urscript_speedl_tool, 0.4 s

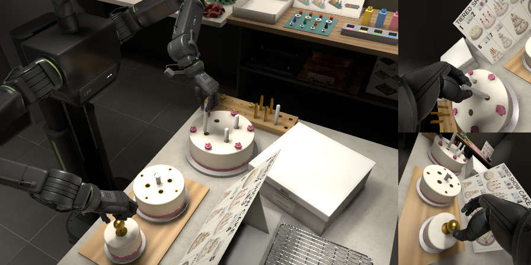R -225 754 522, 0 100 0, 92 0 40, 44, tips 13 11 104, 20 67 105, 5 68 105, -8 34 56, -18 32 50. L 7 695 895, 0 100 -1, -81 0 59, 6, tips 13 -29 104, 21 -46 105, 6 -48 106, -9 -36 47, -19 -35 43. Base. Camera 1811, -2 67 74, 100 2 0

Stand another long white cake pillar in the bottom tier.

speedl(in_tool([0.000, 0.000, 0.000, 0.00, 0.00, 0.00]), a=5) # right
rq_move(117) # right
set_thumb([0.000, 0.000, 0.000]) # right
set_index([0.000, 0.000, 0.000]) # right
set_middle([0.000, 0.000, 0.000]) # right
set_ring([0.000, 0.000, 0.000]) # right
set_little([0.000, 0.000, 0.000]) # right
speedl(in_tool([-0.012, -0.001, 0.011, 0.00, 0.00, 0.00]), a=5) # left
rq_move(255) # left
set_thumb([0.000, 0.000, 0.000]) # left
set_index([0.000, 0.000, 0.000]) # left
set_middle([0.000, 0.000, 0.000]) # left
set_ring([0.000, 0.000, 0.000]) # left
set_little([0.000, 0.000, 0.000]) # left
set_base([0.000, 0.000, 0.000])
